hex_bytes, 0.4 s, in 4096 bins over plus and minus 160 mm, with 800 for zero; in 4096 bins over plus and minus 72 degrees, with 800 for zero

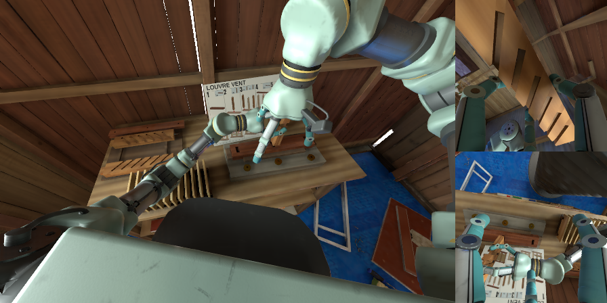R 120 286 262, 0 100 0, -99 0 16, 142, tips 0 -82 147, 71 41 147, -71 41 147. L 209 380 452, 98 0 19, -19 1 98, 77, tips 0 42 150, 37 -28 147, -43 -29 148. Base. Camera 628, 0 80 61, 100 0 0

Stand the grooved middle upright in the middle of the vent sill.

8008008008008008000008008008008008008008008008008708127F37F680080A904800800800800800800800800800800800800
